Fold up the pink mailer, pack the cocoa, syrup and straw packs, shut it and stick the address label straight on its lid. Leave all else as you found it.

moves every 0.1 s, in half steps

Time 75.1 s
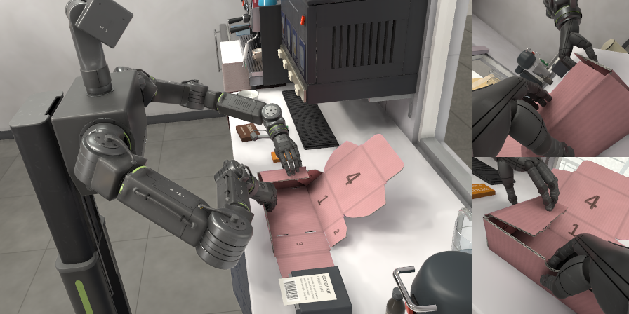C531 R508700515493594534597499522000t514535602i517546604m504545604r489543602l477544592e486649419 L529692543521588456490546588071t512502604i517419606m504419606r489418602l476418589e454652612

R502502496t500499500i500501500m500501500r500501500l500501500
R503498497t500499500i500502500m499502500r500502500l500502500 Li500503500
R502476494502500501500t499499499i500502500m500503500r500503500l500503500
R500434489509496499500t499498499i500503500m500503500r500503500l500504500 Lm499500500
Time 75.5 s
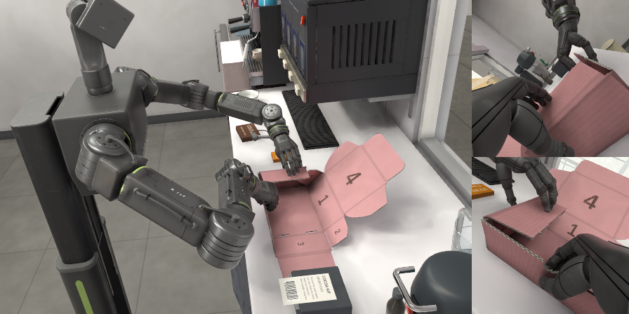C531 R509698514492594534597500522004t514532603i517548604m503548604r489546602l477547592e486649419 L529693543521588456490546588071t512502604i517420605m504419606r489418602l476418589e454652612

R513408486512494497500t499491501i500509501m500509501r501508499l499510500e502450464 Li501502500
R544412488508494492500t499482501i500515501m500514501r500518500l500518500
R579432492499496491500t499477501i500517501m500517501r500516500l500517500
R604450496496500490500t500486500i501511500r500511500l500513500
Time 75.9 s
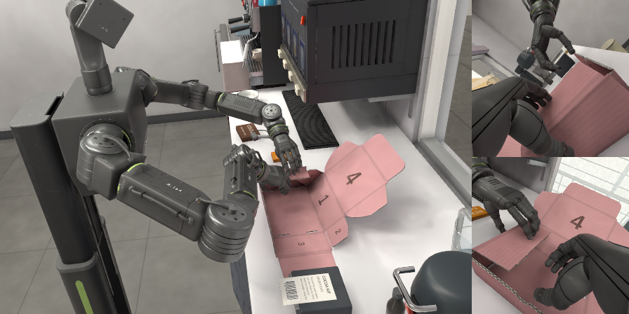C531 R518684513495593537597495525039t512513604i517565605m503563605r490562602l476565592e487640415 L529692543521588456490546588071t512502604i518420605m503419606r489418602l476418589e454651612

R616458499492502488500t500495500r500507500l501507500e525458524 Lm500500499
R620460499492502488500r500505500e526458531 Li500502501m501501499
R620460499490502487500t500501501m500501500
R621462497490502487500
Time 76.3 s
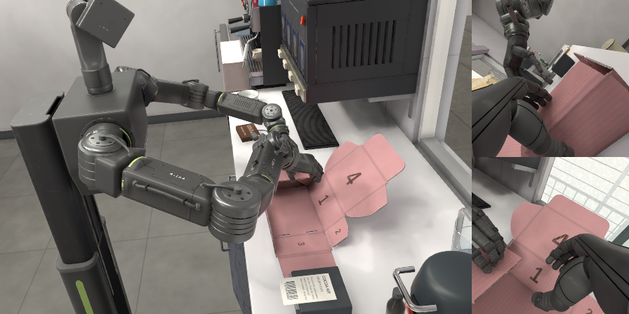C531 R540677513502595532596490525044t512511604i518567605m503567605r490568602l477570592e492633420 L529693543521588456490546588071t512502604i518419605m504420605r489418602l476418589e454651612

R620462499490502487500 Lm500499501
R620462499490502487500
R620462499490502487500e523470558
R620462499490502487500e525470569
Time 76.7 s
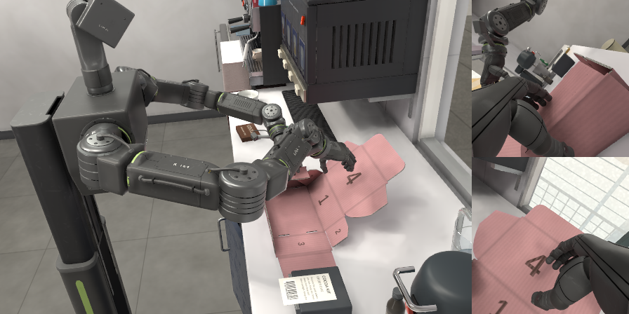C531 R562671512508596526596485525044t513511605i518567605m503567605r490568602l477570592e496628428 L529693543521588456490546588071t512502604i518419605m504419606r489418602l476418589e454651612

R620462499490502487500e522474577
R620462499490504487500e517482588
R616466499490504487500e515486602
R606472501492502488500
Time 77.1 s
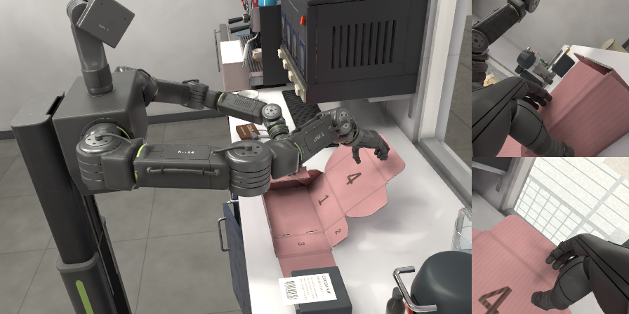C531 R584664512515597521595480525044t513511605i518567605m503567605r490568602l477570592e500623443 L529693543521588456490546588071t512502604i518419605m504419606r489418602l476418589e454651612

R592480502497502486500
R579488503502506479500
R560504502504506476500
R539524499504506480500
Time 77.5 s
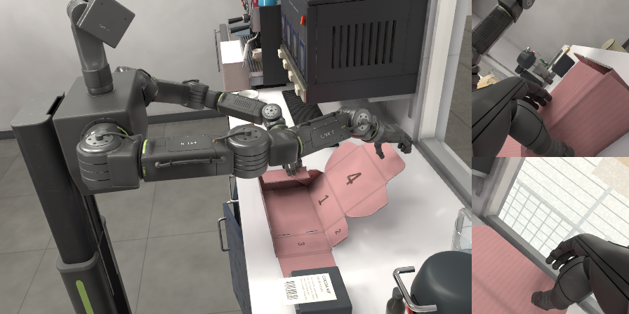C531 R598662513526594521593470523044t513511605i518567605m503568605r490568602l477570592e499624461 L529693543521588456490546588071t512502604i518419605m504419606r489418602l476418589e453651612

R516546498 Li501503500
R499564497
R492560499
R491538496
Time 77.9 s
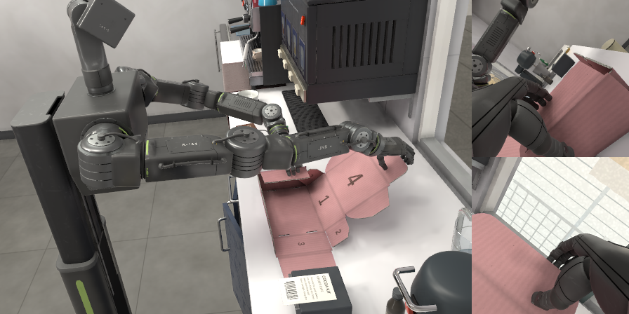C531 R600672513529593522592467521044t513511605i518568605m503568605r490568602l477570592e497629469 L529693543521588456490546588071t512502604i518419605m504419606r489418602l476418589e454651612

R485508500500500500500 Li500503501
R467482501499496506500
R449468502500492511500
R440460503501490513500i500497500e513474412
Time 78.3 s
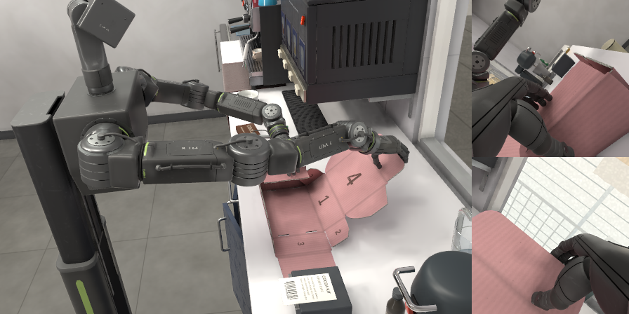C531 R595670514525594522593470524045t513511605i518570605m503567605r490568602l477570592e499629460 L529693543521588456490546588071t512502604i518419606m504419606r489418602l476418589e453651612

R437458506501490513500e509468432
R436458508501490513500i500495501 Li499503500
R437460510502490512500i500494501
R437462510505490509500i500494500 Li499502500
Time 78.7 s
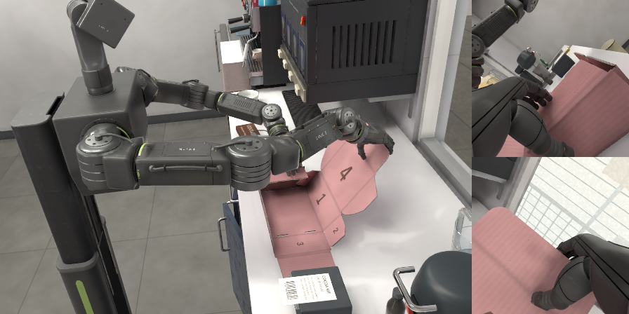C531 R584662516517596524593477529044t513511605i518567606m503567605r490568602l477570592e500623448 L529693543521588456490546588071t512502604i518420605m504419606r489418602l476418589e453652612

R440460509504492506500
R440462509505492504500
R440462509506492502500 Li499502501
R437464510506492502500i500501500
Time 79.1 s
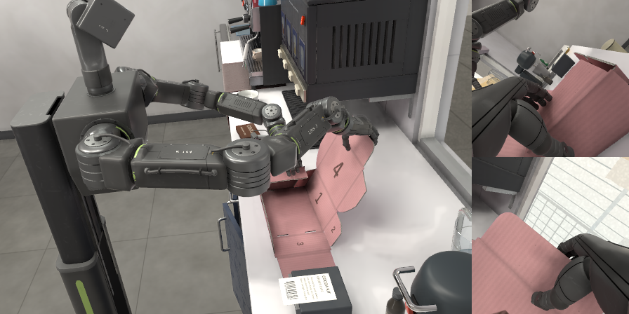C531 R574656518514595528592477532043t513511605i517565605m503568605r490568602l477570592e499621439 L529693543521588456490546588071t512502604i518419606m504419606r489418602l476418589e453651612

R435468509506492502500i500502500
R435472509506492502500i500502500e495484470
R433474509506492502500i500502500
R433476510507492505500 Li499502500
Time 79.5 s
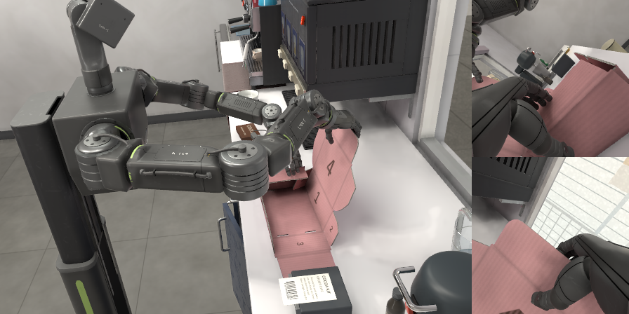C531 R562651520511594531591477535044t513511605i517567605m503567605r490568602l477570592e498618433 L529693543521588456490546588071t512502604i518419606m504419606r489418602l476418589e454651612

R431480510507492505500
R431484510505492504500
R431486510506492502500
R431488510506492502500
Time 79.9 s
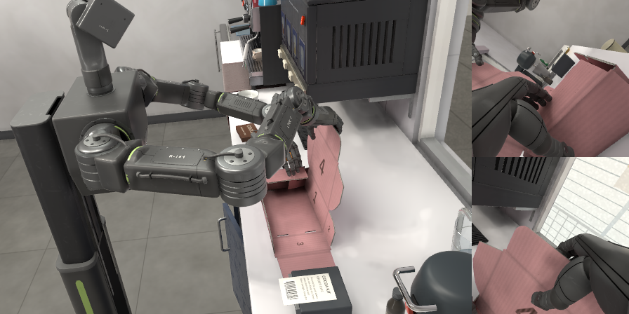C531 R550648522508593535589478539044t513511605i517568605m503568605r490568602l477570592e497618428 L529693543521588456490546588071t512502604i517420606m504419606r489418602l476418589e454651612

R438490508 Li500502500
R461492505504496502500
R482496501
hold
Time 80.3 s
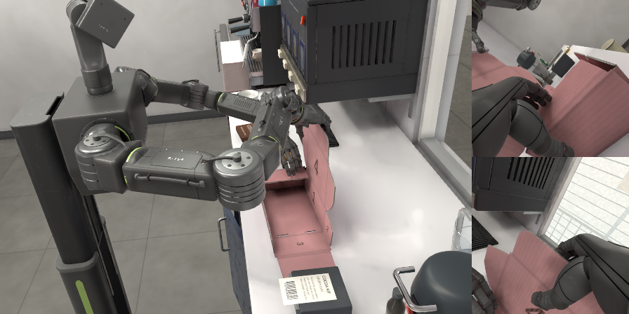C531 R543647523507593537589477540044t513511605i517568605m503568605r490568602l477570592e496618425 L529693543521588456490546588071t512502604i517420605m504419606r489418602l476418589e454651612

hold
R494500498 L496506494516498498500t501498500i500503500m500501500r500503500l500499500
R490498498 L491510490532498496500t501494501r500505500l500504502
R486498496 L489514489542498494500t501478500i500512501m500505500
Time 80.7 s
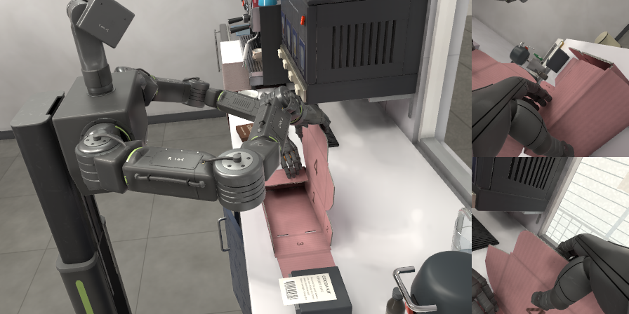C531 R543647523506593537589478540044t513511605i517568605m503568605r490568602l477570592e496618425 L529694542522592467490536593066t513499605i517421605m504420606r489422602l476420590e454649612

R486498496 L489516489543500492500t501470498i500516501m500508500r500505500l501506502
R486500498 L492516492536500491500t503461491i500523499m500513499e519466502
R486500498 L493514495529500488500i500522497m500511498r500506500l500505501
L495514496524500489500t502479492i500520496m500513498r500506500l500505500
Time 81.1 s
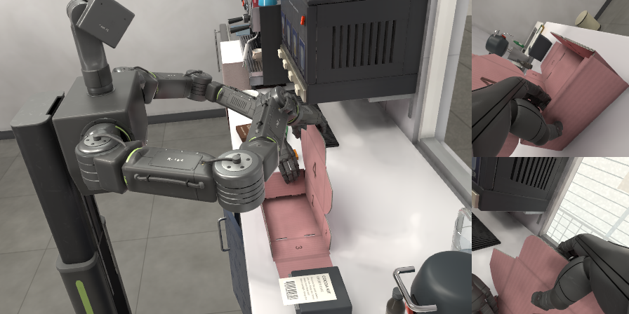C531 R541647523506593537589478540044t513511605i517568605m503568605r490568602l477570592e495618424 L528697542528595487491516598021t514468602i517436605m504433604r489427602l477427592e457643613

L495514496523500488500t500493497i500512498m500507499r500505500l500503500
L494516498521502487500t500504502i500500501m500498501r500499500l500499500
R496498498 L494520499520502484500i500495501l500498500
L495524502515502485500t500505502i500495501m500494501r500497500l500498500
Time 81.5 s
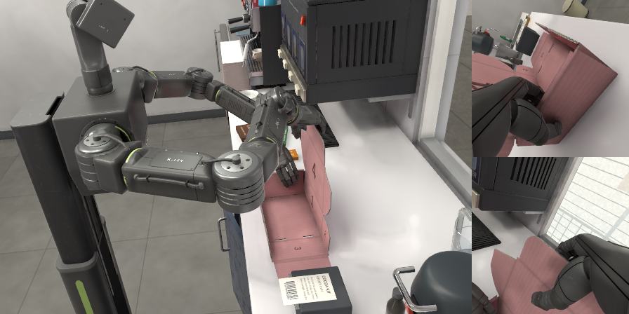C531 R540647523506593537589478540044t513511605i517568605m503568605r490568602l477570592e495618424 L527700542536593499493504600023t514470602i517435606m504434605r489428602l477427592e458642613

L495524502511502485500t500501501i500499500m500499500r500499500l500501500
L495522502507504488500t500501500m500499500r500499500l501500500
L496520505504504491500t499511501i500501499m500502500r500503500l500503500
L498514506502504496500m500504500r500509500l500505500
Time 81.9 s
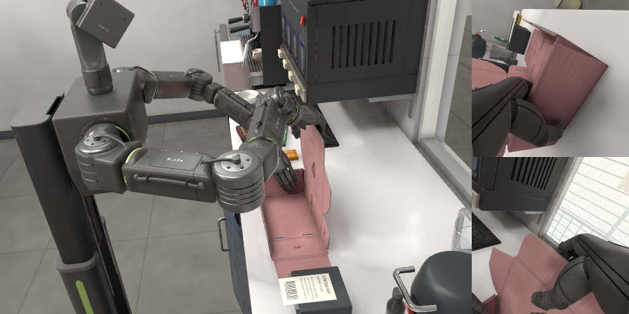C531 R540647523506593537589478540044t513511605i517568605m503568605r490568602l477570592e495618424 L527704543542591502495501600030t513476603i517433605m504434605r489429602l477429592e457643613

L499506506t499506502r500512500l500507500
L499500506i501500500m500504500r500511500l500510500
L499500506t500497500i500502500m500501500r500504500l500505500
L499500508t502482494i500510499m500504499
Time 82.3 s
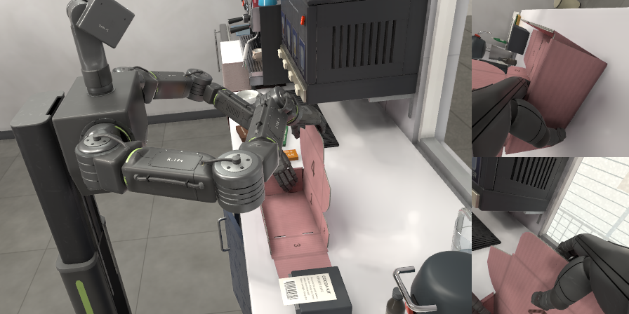C531 R540647523506593537589478540044t513511605i517568605m503568605r490568602l477570592e495618424 L527705544542591501496501600031t513478604i517434605m504437605r489440602l477438592e457643614

L499500508t503476491i500514498m500505499
L501498507t504469485i500519496m500508498
L500498504i499519495m500508498
L500498504t503473486i499523493m500512497r500502500l500502500
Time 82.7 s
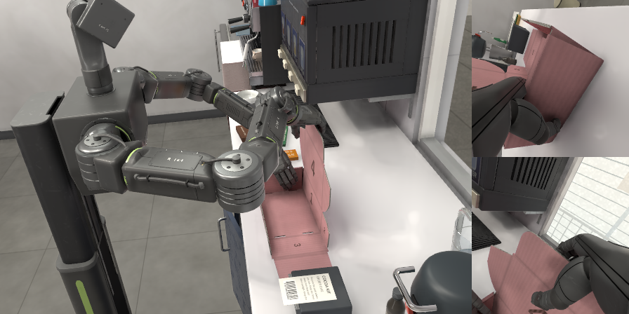C531 R540647523506593537589478540044t513511605i517568605m503568605r490568602l477570592e495618424 L528705546542591501496501600012t514465601i517441604m504441604r489439602l477438592e456643614

Lt503475486i499523493m500513497r500505500l500505500
Lt504474485i500521493m500511497r500506500l500506500
Lt505474484i499518494m500509498r500506500l500506500
Lt505472482i499518493m500510497r500505500l500505500
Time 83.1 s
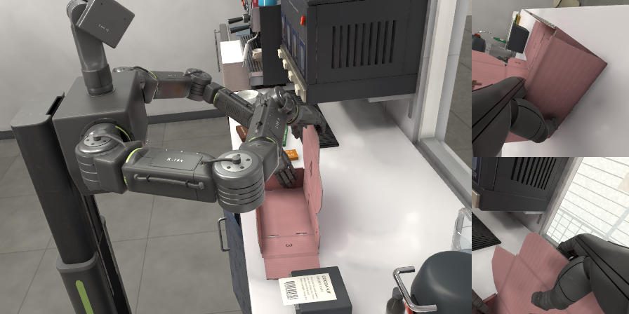C531 R540647523506593537589478540044t513511605i517568605m503568605r490568602l477570592e495618424 L528705546542591501496501600004t512463601i517447604m503446604r489445602l477444592e456643614

Lt506471481i499519492m501511496r501506498
L497496497t507469479i500520491r501507498
Lt507468478i499521491m501512495l500503499
Lr500505498
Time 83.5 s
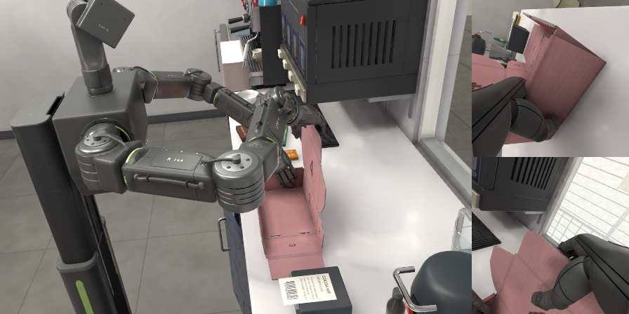C531 R540647523506593537589478540044t513511605i517568605m503568605r490568602l477570592e495618424 L528705546542591501496500600003t514463602i521448604m504447604r490447602l477447591e456643614

L498498499r500505498
hold
hold
Ll501501500
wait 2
L497496501i493521490r501504499
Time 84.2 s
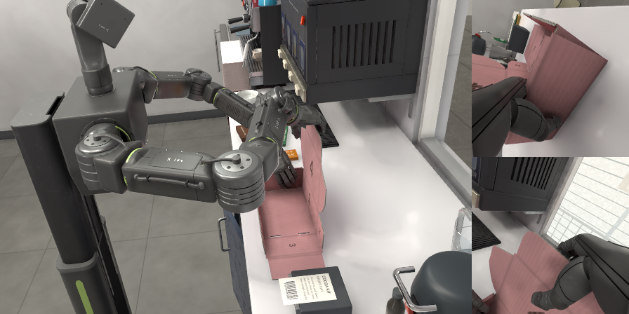C531 R540647523506593537589478540044t513511605i517568605m503568605r490568602l477570592e495618424 L528705546542591501495501600003t515464602i523449604m504448604r489448602l478447591e456643614

hold
hold
hold
L497508497t503471481i496520491l501500500
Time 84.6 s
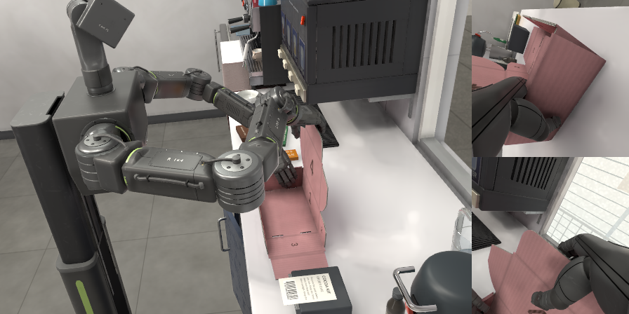C531 R540647523506593537589478540044t513511605i517568605m503568605r490568602l477570592e495618424 L528704546542591501496500600003t515464602i521448604m504448604r490448602l478447591e456643614

L497518497t501477487i496516493m500509496r500503499
L496522498t500482492i495513495m500507497r500502499l501499500
L498522499t500486494i495511496m500506498l499500500
L500526500t501488495i499508497m500505498r500501500l499499500
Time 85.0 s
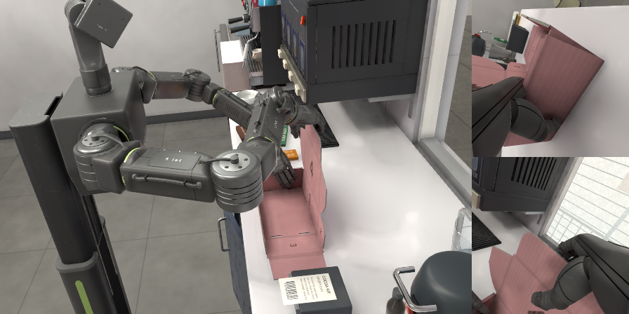C531 R540647523507593537589477540044t513511605i517568605m503568605r490568602l477570592e495618424 L527706546542591501495501600004t513465602i517449604m504448604r490448601l478447591e456644614

L502530501t502486494i500506498m500503499
Lt502487495
Lt502488495i500504499m500502500r500501500
Lt502489496
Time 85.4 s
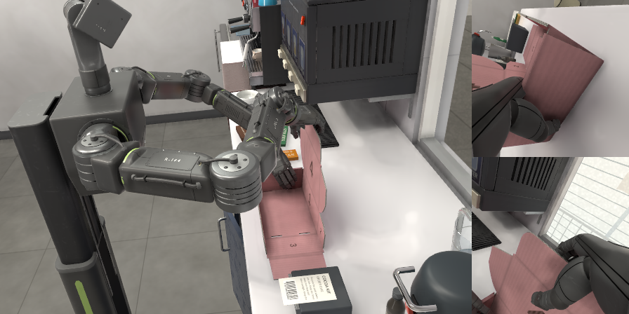C531 R540647523507593537589477540044t513511605i517568605m503568605r490568602l477570592e495618424 L527706546541591501495501600005t512466603i517449604m504448604r490448602l477446591e457644613

Lm500502500
Lt502490496i500504499r500502500
hold
Li500503499
